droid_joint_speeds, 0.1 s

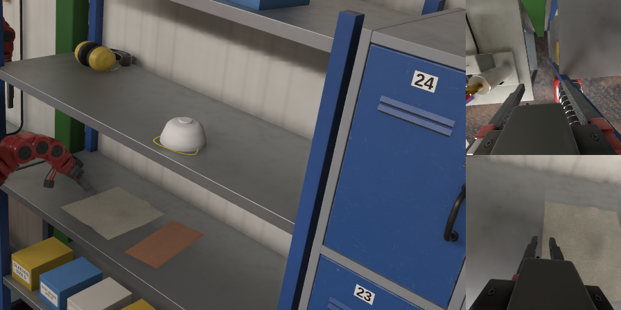R joints -1 10 -25 21 -56 -27 3, 701 -17 30, 61 -9 -79, -2 -100 9, 24. L joints 68 36 -30 5 17 -40 -1, 623 357 236, 0 0 -100, 0 -100 0, 80. Torso joints 801. Camera -447 -1409 1057, 73 53 -43, 63 -76 13

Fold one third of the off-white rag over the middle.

[0.01, -0.01, 0.02, -0.01, 0.02, 0.02, 0.02, 0.70, 0.00, 0.00, 0.00, 0.00, 0.00, 0.00, 0.00, 0.00, 0.000]
